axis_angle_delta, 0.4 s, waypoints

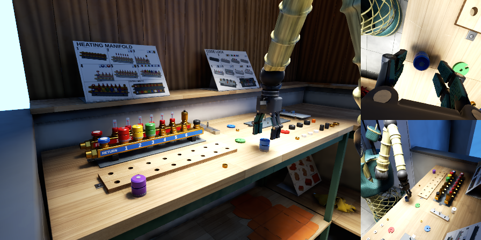R 255 -559 957, -1 0 -100, 62 -78 0, 68. Base. Camera 555 281 1218, 6 -97 -25, -100 -6 0

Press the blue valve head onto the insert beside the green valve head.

position: 0.1 0.0 -1.4; rotation: -0.47 0.20 -0.86 0.5
base: 0.0 0.0 0.0
